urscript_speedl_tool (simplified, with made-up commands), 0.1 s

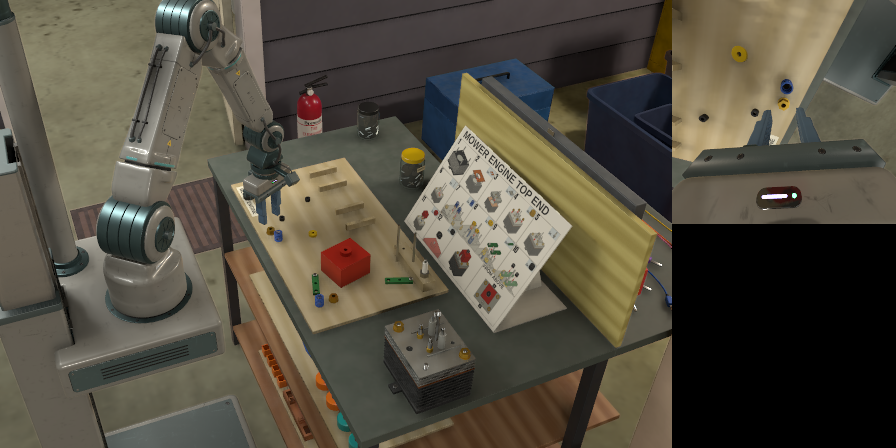R -157 1148 1479, 0 100 0, -63 0 -77, 34. Base. Camera 1926, 0 62 78, 100 0 0

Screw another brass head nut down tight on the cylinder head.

speedl(in_tool([0.003, 0.006, 0.082, 0.00, 0.00, 0.00]), a=5)
rq_move(175)
set_base([0.000, 0.000, 0.00])
